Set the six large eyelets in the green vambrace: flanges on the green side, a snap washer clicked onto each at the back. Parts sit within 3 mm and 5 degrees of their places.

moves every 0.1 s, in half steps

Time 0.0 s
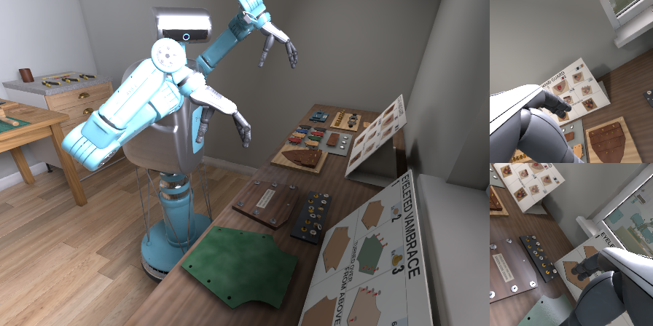C530 R488570398500600500600500492096t515488623i521606624m504606625e412570387 L531540496500600500400500508096t515512623i521394624m504394625e498512568

hold
Lm500502500
Li498500500m500519499
Li496500500m500544485
Li495500500m501556462
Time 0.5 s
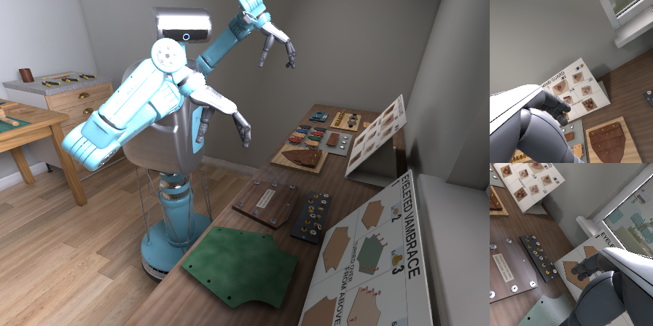C530 R488570398500600500600500492096t515488623i521606624m504606625e412570387 L531540496500600500400500508087t515512623i519395624m504425619e498512568

Li496500500m502543456
Lm502520467
hold
Lm501502493
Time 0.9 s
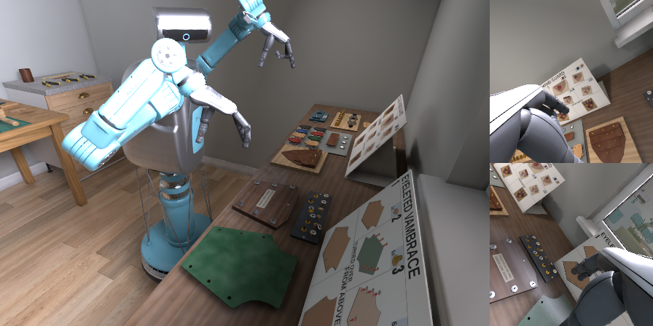C530 R488570398500600500600500492096t515488623i521606624m504606625e412570387 L531540496500600500400500508072t515512623i516395624m506456579e498512568

Lm500500495
B500497497
B501488491
B501475482
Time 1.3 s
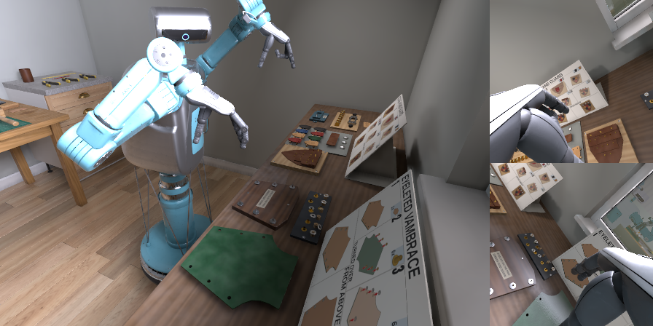C530 R486570394500600500600500490096t515488623i521606624m504606625e411570385 L531540492500600500401500510072t515512623i516395624m506456574e499512565

B501463473
B501454466
B502446460
B502441456
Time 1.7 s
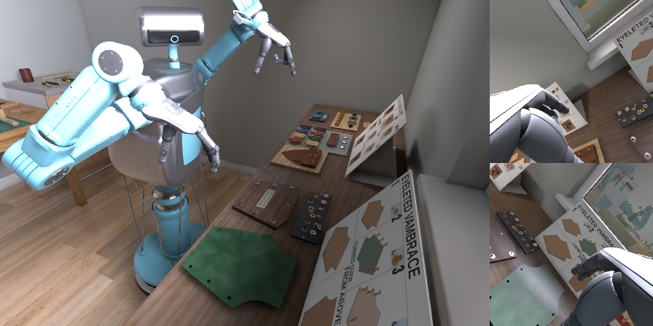C530 R469570365500600500598500479096t515488623i521606624m504606625e396570367 L525540457500600500402500521072t515512623i516395624m506456574e501512537

B501438454
B501437453
B501438454
B501443458
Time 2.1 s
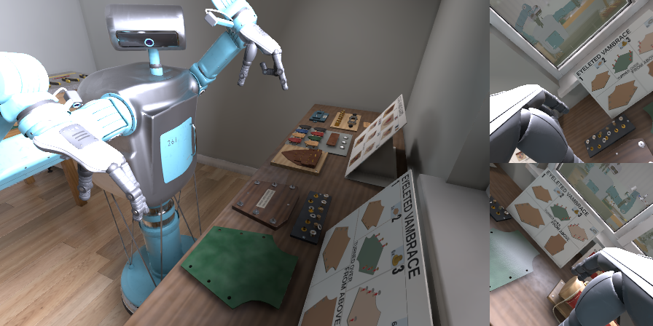C530 R444570331500600500594500465096t515488623i521606624m504606625e371570343 L512540414500600500406500535072t515512623i516395624m506456574e500512497

B501450463
B501458469
B501468476
B501480484
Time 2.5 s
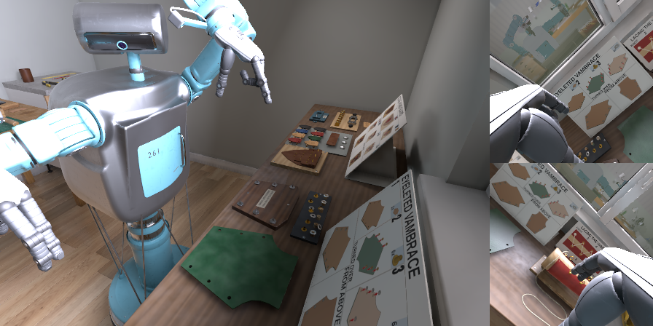C530 R425570311500600501590500457096t515488623i521606624m504606625e352570329 L500540388500600501410500543072t515512623i516395624m506456574e496512469

B501492493
hold
hold
hold
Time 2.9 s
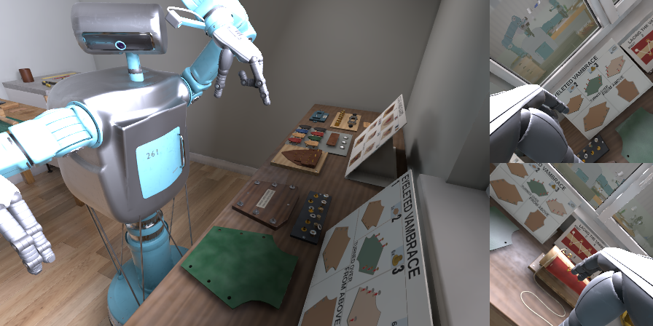C530 R425570311500600500590500457096t515488623i521606624m504606625e350570328 L500540388500600500410500544072t515512623i516395624m506456574e495512467

hold
hold
hold
hold
L498502498500500502500
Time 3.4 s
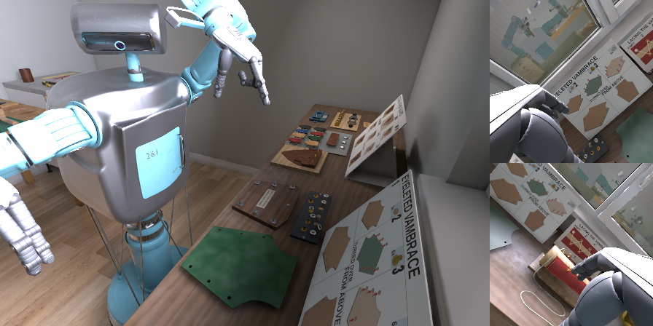C530 R424570311500600500590500457096t515488623i521606624m504606625e350570328 L500540387500600500410500544072t515512623i516395624m506456574e495512466

L494506494498502506500
L486512490494506512500
L476516484490508520500e510508504
L466520478488510528500e512510504
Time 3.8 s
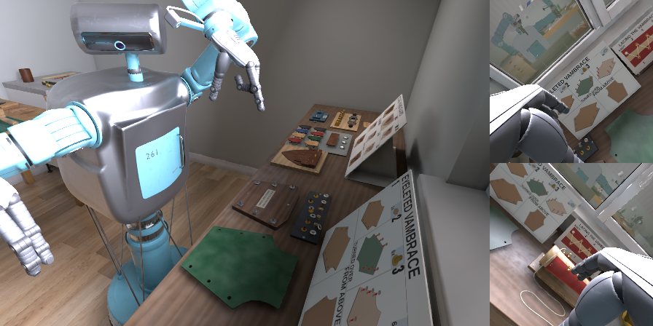C530 R424570311500600500590500457096t515488623i521606624m504606625e350570328 L497542385491600497412494547072t515512623i516395624m506456574e497514467

L458522474484510534500e516514504
L448522470482512542500e522520506
L436516471478512552500e526524506
L428506469475510562500e528528508
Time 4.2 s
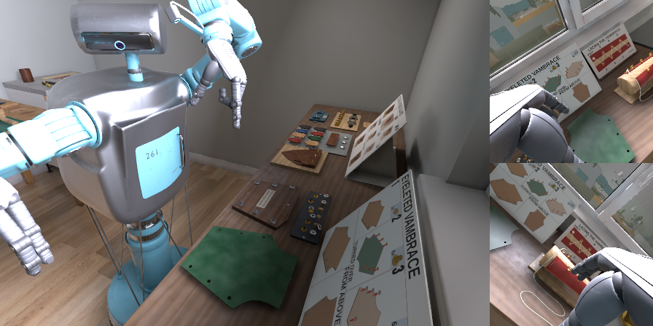C530 R425570311500600500590500457096t515488623i521606624m504606625e350570328 L484546379461591487421474556072t515512623i516395624m506456574e501517467

L424494471475508568500e530534510
L422478473473504576500e532538510
L426458475473500586500e534542514
L438438479473496596500e534544516
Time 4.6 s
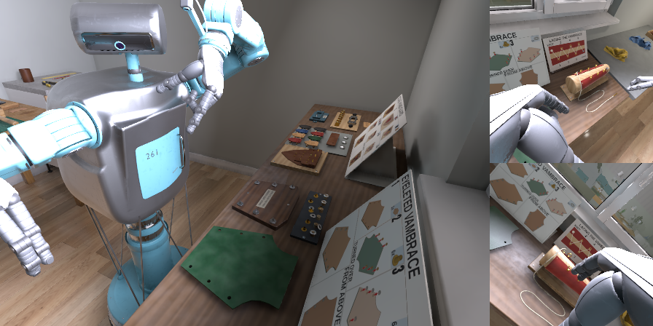C530 R424570311500600500590500457096t515488623i521606624m504606625e350570328 L466540373420554475445448565072t515512623i516395624m506456574e507525469

L460418482475490602500e534548516
L486406486479484608500e534554516
L520398488483480616500e534564520
L558402488489476620500e532566520
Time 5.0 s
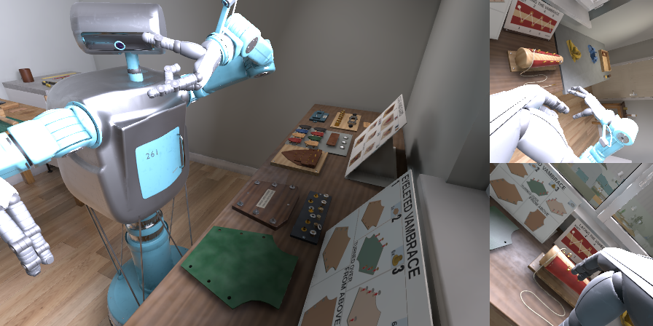C530 R424570311500600500590500457096t515488623i521606624m504606625e350570328 L462518369410479462487431571072t515512623i516395624m506456574e514536473

L592416489493472620500e528564522
L620440489497468618500e524562522
L636468489501464612500e520562520
L640500489507460604500
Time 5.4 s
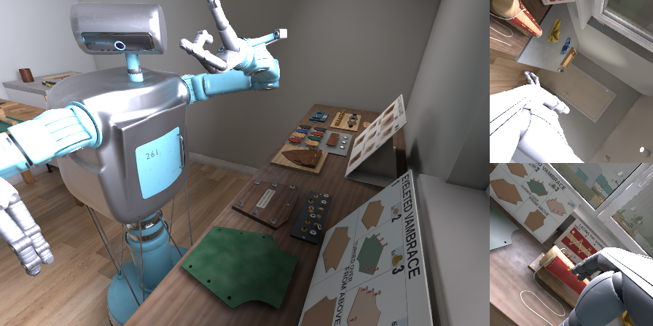C530 R424570311500600500590500457096t515488623i521606624m504606625e350570328 L487502365466422448528438574072t515512623i516395624m506456574e519548477

L634530489513458596500e510544510
L622554487521460590500e504526502
L610580485533460590500e500508496
L596598489541462594500e498490496
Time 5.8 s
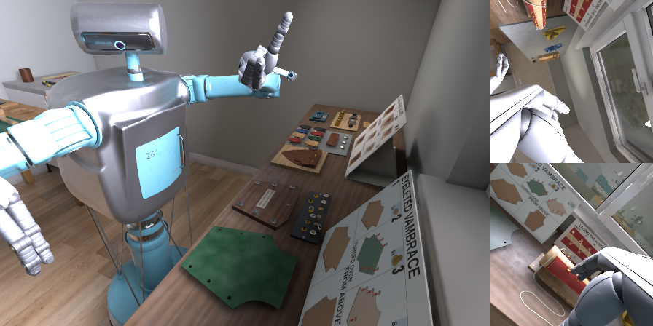C530 R424570311500600500590500457096t515488623i521606624m504606625e350570328 L516513362536432436543451576072t515512623i516395624m506456574e521554478

L582614497543466598500e496478496
L568620513541464602500e496474502
L554620534539462602500e496474502
L538620552535458604500e498480506
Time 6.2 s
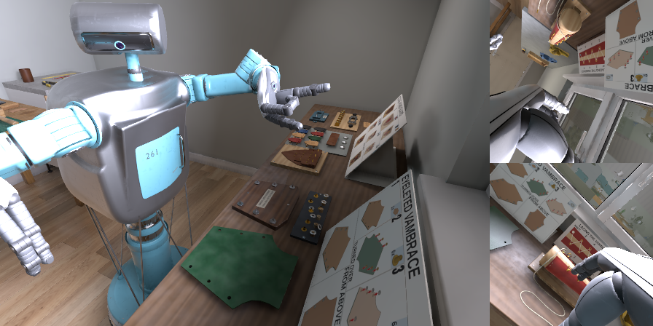C530 R424570311500600500590500457096t515488623i521606624m504606625e350570328 L533541365580497440555464575072t515512623i515395624m506456574e520550478

L525616570531454606500
L511610588529450610500
L501594598523450608500e510540522
L499574596517454596500e512562526
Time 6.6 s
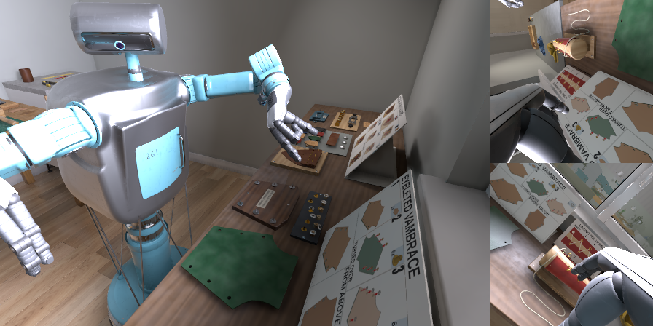C530 R424570311500600500590500457096t515488623i521606624m504606625e350570328 L536564380573561470548485587072t515512623i516395624m506456574e521553482

L505556588511462578500e510570528
L511544578507470562500e506566528
L511534570504474552500e500560526
L511532564504476544500e498552524
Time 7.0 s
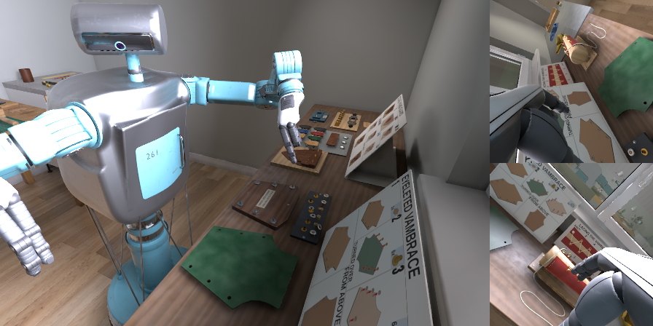C530 R425570311500600500590500457096t515488623i521606624m504606625e350570328 L536577401531595492526500597072t515512623i516395624m506456574e523567488

L510528558506480538500e498542522
L508526552506482532500e498536520
L506520544504486526500e496532518
L502516536502488520500e496526514
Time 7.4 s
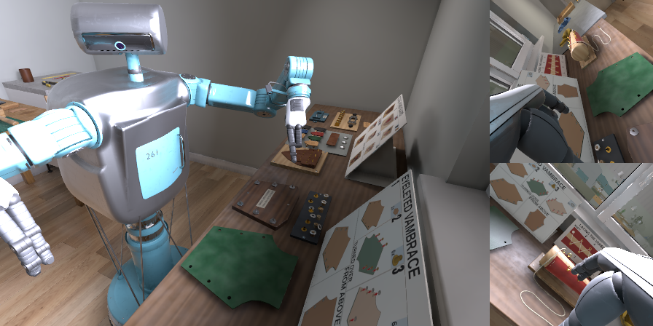C530 R425570311500600500590500457096t515488623i521606624m504606625e350570328 L537583413508600498513501599072t515512623i516395624m506456574e522575493

L502512528502492514500e496518510
L502508518502494510500e498510506
hold
L500502502
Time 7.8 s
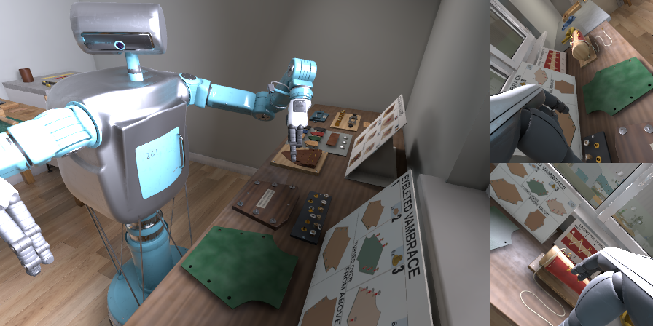C530 R424570311500600500590500457096t515488623i521606624m504606625e350570328 L537585417500600500508500600072t515512623i516395624m506456574e522578495

L500500500
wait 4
R502504502
R506506502502500500500
R508508502504502498500e510512496
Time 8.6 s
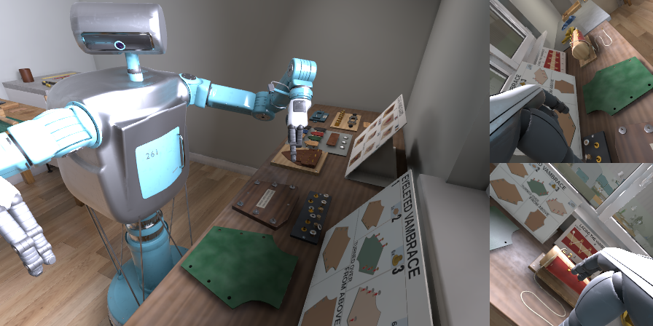C530 R425571311500600501590500457096t515488623i521606624m504606625e350570328 L537585417500600500508500600072t515512623i516395624m506456574e522578495

R510510504506502498500e512514494
R512512506e508512496
R514514506504500498500e510512496
R518516508506502498500e512516494
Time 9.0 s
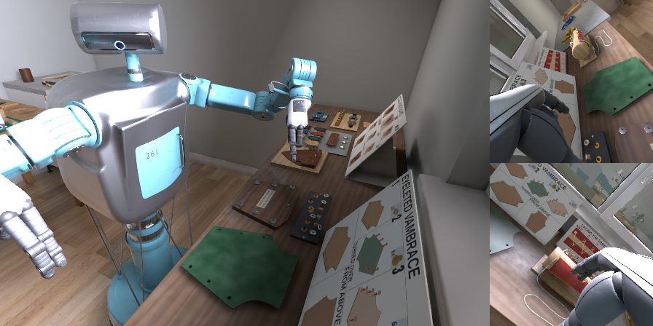C530 R428573312501600504590501456096t515488623i521606624m504606625e352573327 L537585417500600500508500600072t515512623i516395624m506456574e522578495

R522518510508502498500e516518492
R524518512508500498500e518516492
R526516514508500498500e522518490
R528516516506500496500e526520490
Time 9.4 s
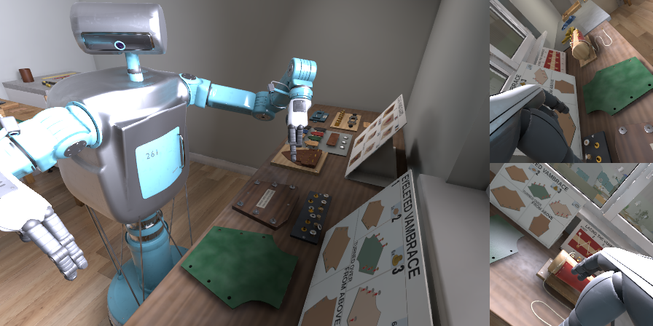C530 R433577315503599510589502455096t515488623i521606624m504606625e356576325 L537585417500600500508500600072t515512623i516395624m506456574e522578495

R532516518506498498500e528518488
R536516520506498498500e530514488
R536514524506498498500e526512490
R536512526506498498500e532512488
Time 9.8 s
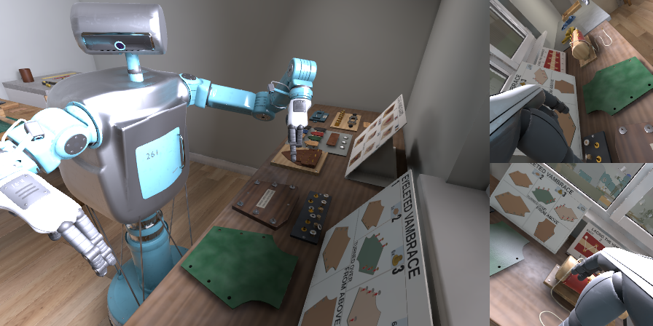C530 R440580319504599514590503456096t515488623i521606624m504606625e362579322 L537585417500600500508500600072t515512623i516395624m506456574e522578495

R538512526e532510488
R538510528502498500500e534506486
R538506530502496498500e536502488
R536506532e536502488
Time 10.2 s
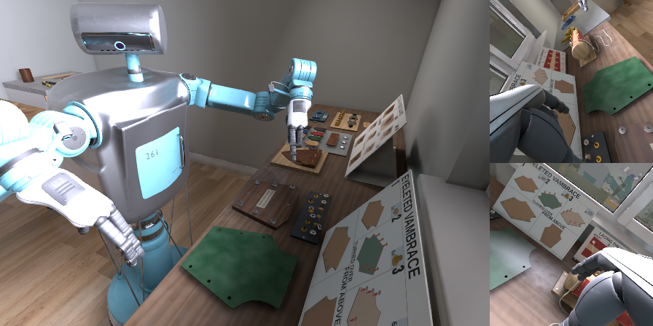C530 R448582325504599516591503458096t515488623i521606624m504606625e369580319 L537585417500600500508500600072t515512623i516395624m506456574e522578495

R536504530500498500500e536498488
R532504530498498502500e536494488
R530502530e532492488
R528502528496498500500e532492490
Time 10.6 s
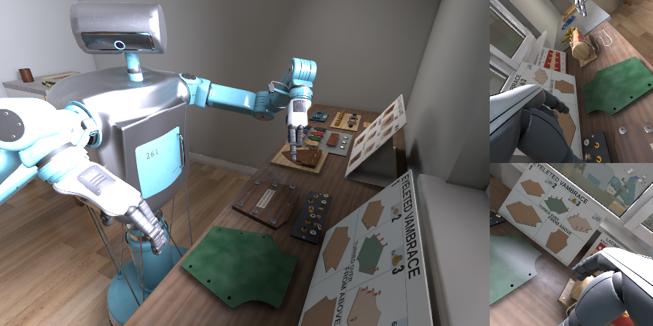C530 R455583331503599515591504459096t515488623i521606624m504606625e376578317 L537585417500600500508500600072t515512623i516395624m506456574e522578495

R526500526494498500500e530490490
R524500524494498500500e528484492
R522500522496500502500e526482492
R518500520494500502500e524478494
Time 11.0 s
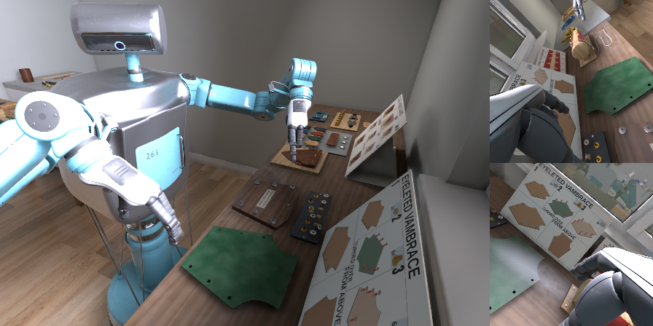C530 R460583336501599511591503460096t515488623i521606624m504606625e383575315 L537585417500600500508500600072t515512623i516395624m506456574e522578495

R514500518494500500500e518478496
R512500516494502500500e516478496
R510500512494502500500e512480496
R510500510494502500500e508480496
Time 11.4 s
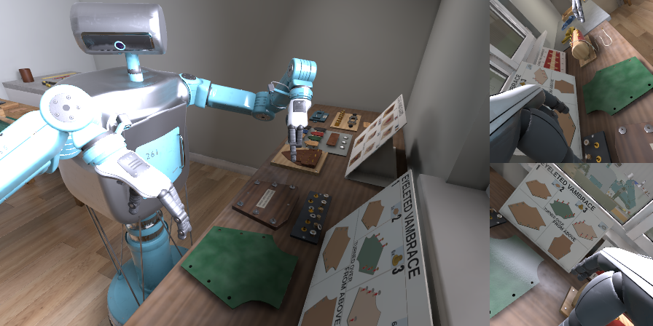C530 R463583339501600507591502459096t515488623i521606624m504606625e386571313 L537585417500600500508500600072t515512623i516395624m506456574e522578495

R508500508494502500500e510482498
R506498506494502500500e508484498
R504500504496502500500e502486498
R502500502496502500500e502484500
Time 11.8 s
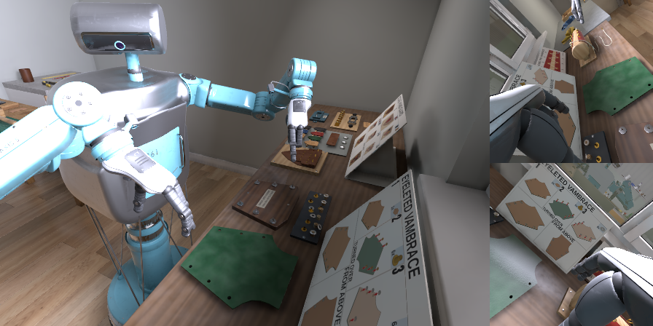C530 R465583340500600502590501457096t515488623i521606624m504606625e388567313 L537585417500600500508500600072t515512623i516395624m506456574e522578495

R502500502e504490500
R502500502498502500500e504494500
Re502496500
hold
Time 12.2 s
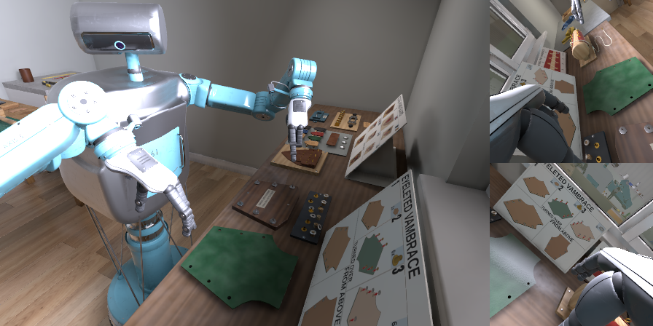C530 R465583341500600500590500456096t515488623i521606624m504606625e388566313 L537585417500600500508500600072t515512623i516395624m506456574e522578495

hold
R500498500
hold
hold
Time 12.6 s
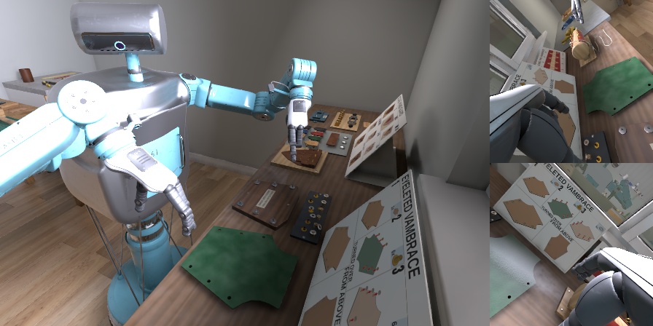C530 R465583341500600500590500456096t515488623i521606624m504606625e388566313 L537585417500600500508500600072t515512623i516395624m506456574e522578495

R514506512 L512516510t500498501i500506502
R530510524 L526534524t500493502i500512502
R546514536 L544552536t500488501i500516499
R556518544498500500500 L552562544t500488501i500512497
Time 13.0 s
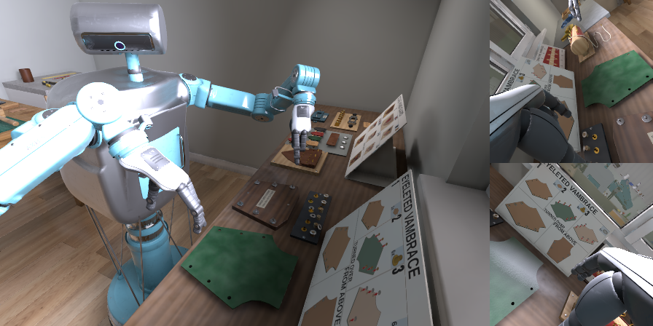C530 R470585345500600501590500456096t515488623i521606624m504606625e398568313 L542591421500600500508500600060t515507625i516407626m506456574e521581499

R560522548 L556568548t500490500i500509491
R562522547 L556570548502500500500i500510484
R562520547500498500500e576496519 L556570548t500497497i501511485
R562520547e568488521 L554570548t500494492i501510490
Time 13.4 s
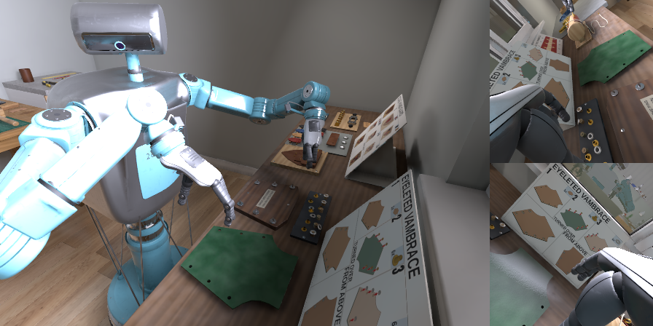C530 R484589355500600500590500456096t515488623i521606624m504606625e417571316 L554606431500600500508500600042t515496624i516422610m506456574e519587505

R560520548 L554568548t500490484i501510497
R558520546 L554566546t500489484i500505500
R546516536 L544554536t501490488i501505500
R532510526 L530538524t501490495i500504500
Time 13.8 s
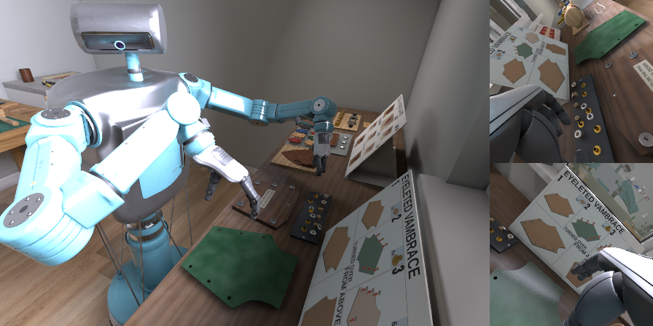C530 R496593364499600500590500457096t515488623i521606624m504606625e430571322 L565619440499600500508500600026t516484608i517430608m506456574e518589507

R516504514 L514518512t501490498
Lt500499499i500502499
Lt500494498i501508497m500500498
Lt500501500i500501500m500501500
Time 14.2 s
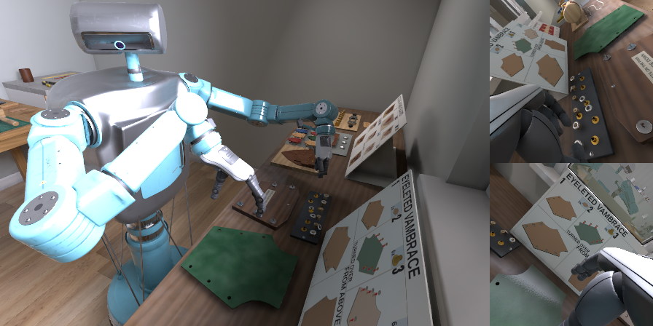C530 R498594366500600500590500457096t515488623i521606624m504606625e433572323 L567622442500600500508500600017t516477606i517433607m506456574e518590507

Lt501497500m500500501
L500504498t501500500i500499501m500500501
L502530490t501492498i501507497m500500498
L502560478t500499500i500499500m500499500
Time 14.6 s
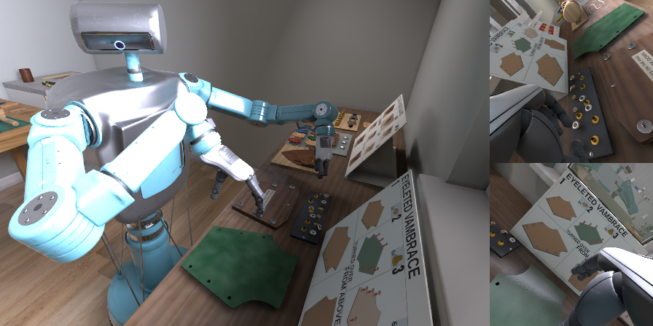C530 R498594366500600500590500457096t515488623i521606624m504606625e432572323 L567624441500600500508500600012t517473605i518436607m506457574e517590506

L502564478t500499501m500500501
L500548484i499495502
L500526492
hold
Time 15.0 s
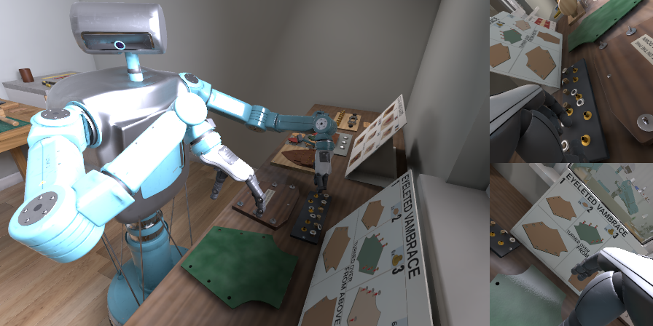C530 R498594365500600500590500457096t515488623i521606624m504606625e432572323 L567634437500600500508500600012t517472606i517434607m506457575e516594503

hold
hold
hold
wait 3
L500512498
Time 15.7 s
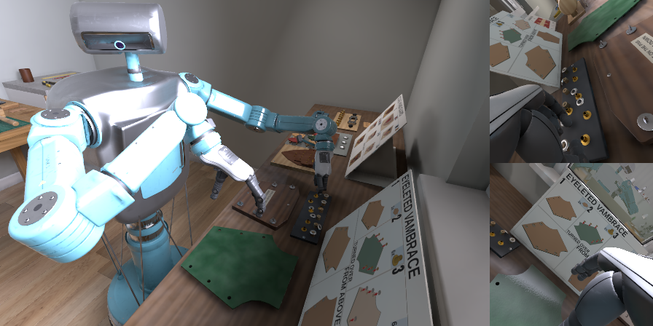C530 R498594365500600500590500457096t515488623i521606624m504606625e432572323 L567635437500600500508500600012t517472606i517434607m506457575e516594503

L502524496
L500526496
L500520498
L500512498
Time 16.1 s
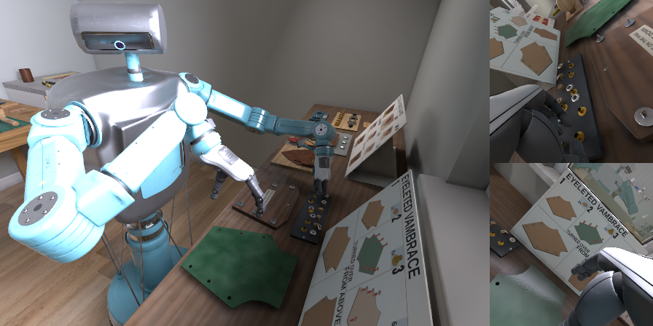C530 R498594365500600500590500457096t515488623i521606624m504606625e432572323 L567640437500600500508500600012t517472606i517434607m506457575e516596502

hold
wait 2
L500502500
L500504500
L500506500
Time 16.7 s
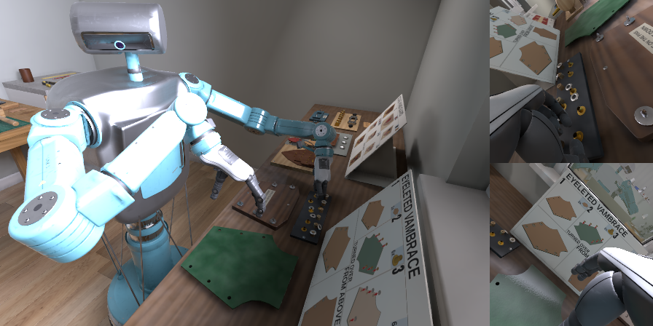C530 R498594365500600500590500457096t515488623i521606624m504606625e432572323 L567640436500600500508500600012t517472606i517434607m506457575e515596501

L500508500
L500508500
L500508500
L500506500
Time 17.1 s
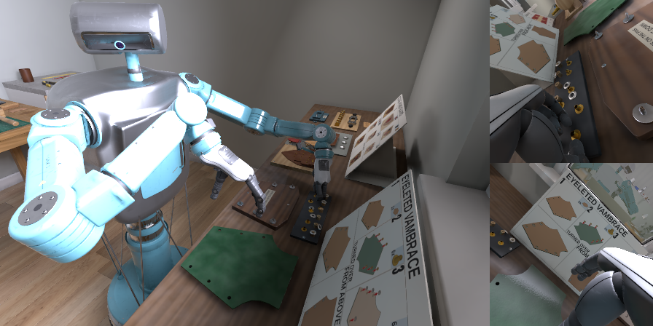C530 R498594365500600500590500457096t515488623i521606624m504606625e432572323 L567642436500600500508500600012t517472606i517434607m506457575e515597501

L500506500
L500506500
L500508500
L500508500
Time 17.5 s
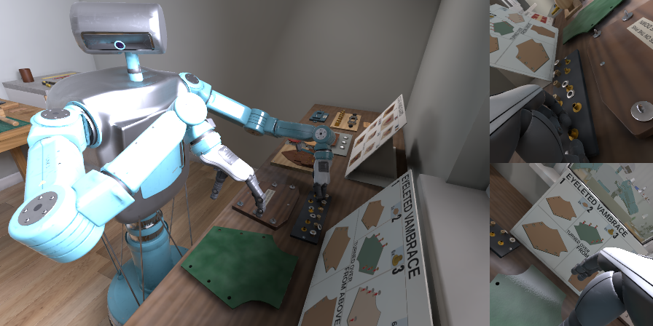C530 R498594365500600500590500457096t515488623i521606624m504606625e432572323 L567643436500600500508500600012t517472606i517434607m506457575e515597501

L500510502
L500500502
Li500499501
hold
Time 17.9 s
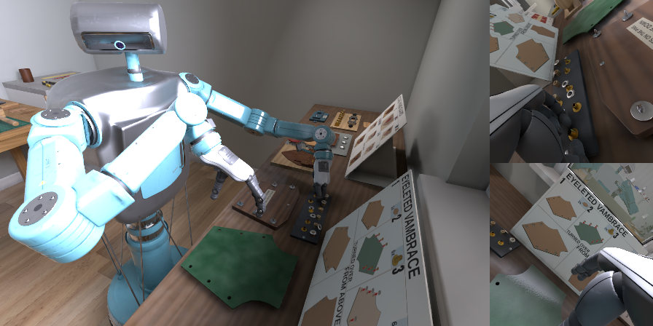C530 R498594365500600500590500457096t515488623i521606624m504606625e432572323 L567643437500600500508500600012t517472606i518433607m506457575e515597501

hold
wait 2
L500496498t500497500i500502501
L502492496t501494498i501505498m500500498
L502492494498500498500t501487494i502512494m500500497
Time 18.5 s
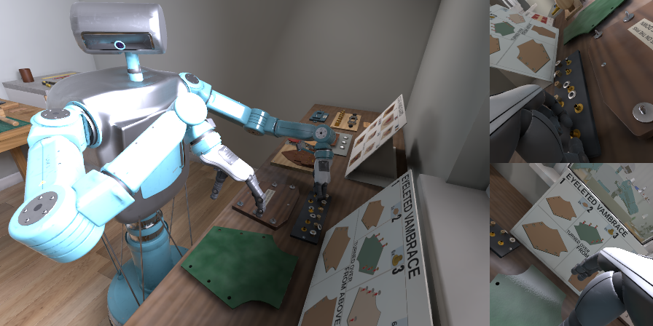C530 R498594365500600500590500457096t515488623i521606624m504606625e432572323 L568642436500600500508500600007t518469606i518436607m506457574e515597501

Lt502480490i503518489m500500497
L500500500500500500500t500503502i500499502m500500501
Lt500506504i498497504
Lt499510504i495491506
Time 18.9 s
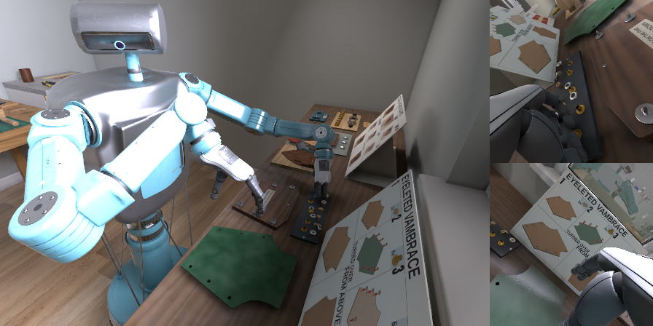C530 R498594365500600500590500457096t515488623i521606624m504606625e432572323 L568642436500600500508500600001t518465605i520441606m506457574e515597501

L498500500t499505502
L498500498
L498500496t500501501
hold
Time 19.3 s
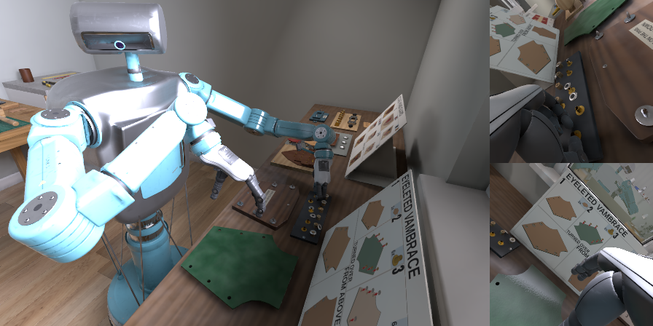C530 R498594365500600500590500457096t515488623i521606624m504606625e432572323 L567642435500600500508500600006t518468606i518438607m506457574e515597501

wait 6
Lt500495500i500505500
hold
hold
Li501505500
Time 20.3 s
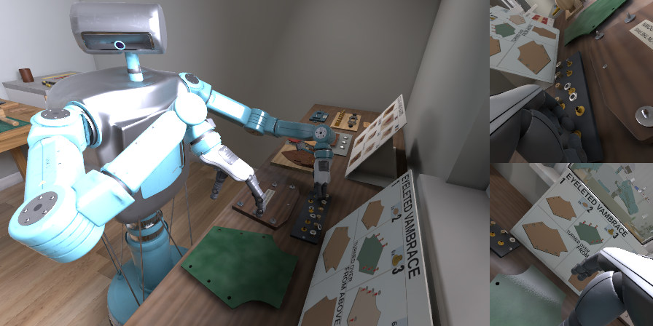C530 R498594365500600500590500457096t515488623i521606624m504606625e432572323 L567642435500600500508500600000t518464606i518442608m506457574e515597501

Lt500499500i501505500
Lt500499500
Lt500502500i500500499
L500502500t500499498i500502498m500500499
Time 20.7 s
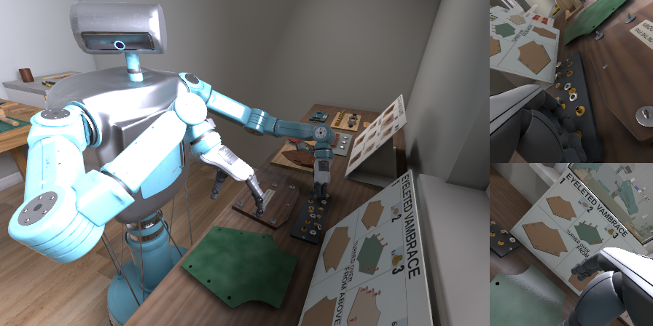C530 R498594365500600500590500457096t515488623i521606624m504606625e432572323 L567642435500600500508500600000t518464607i519445608m506457574e515597501

Lm500500497
Lt500497499i500504499
Lm500500497
Lm500500497
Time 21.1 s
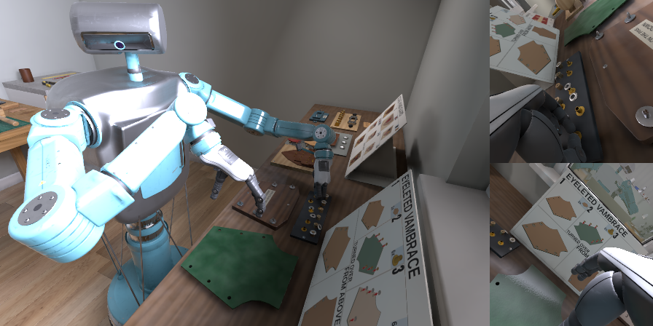C530 R498594365500600500590500457096t515488623i521606624m504606625e432572323 L567642435500600500508500600000t518464606i519446608m506456571e515597500

Lm500500497
Lm500500497
Lm500500497
L500500500
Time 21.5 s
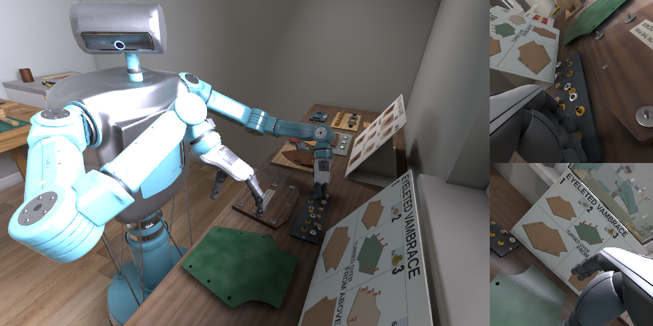C530 R498594365500600500590500457096t515488623i521606624m504606625e432572323 L567642435500600500508500600000t518464606i519446608m507456567e515597500

L500498500m500500497
L500492500
L500486500t501496498i501504498m500499498
L498480500
